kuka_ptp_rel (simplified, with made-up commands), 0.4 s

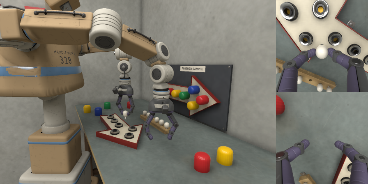R joints 93 3 -121 50 -66 21 -40, 495 -183 84, 0 0 -100, -100 -1 0, 54, tips 0 -35 146, 0 35 147. L joints 96 0 -109 94 -71 4 153, 340 61 104, 0 0 -100, -85 52 0, 20, tips 0 18 146, 0 -18 146. Torso joints 560. Base. Camera 421 -789 351, -2 99 -16, 100 2 0

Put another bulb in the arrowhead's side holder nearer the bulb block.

R: PTP_REL {A1 -0.01, A2 -0.02, A3 -0.03, A4 -0.09, A5 0.01, A6 0.05, A7 -0.05}
R: GRIP(54.5)
L: PTP_REL {A1 -0.01, A2 -0.02, A3 0.00, A4 -0.07, A5 -0.01, A6 0.03, A7 -0.04}
L: GRIP(5.0)
SET_base({forward 0.4, left -4.6, turn_left 3.47})
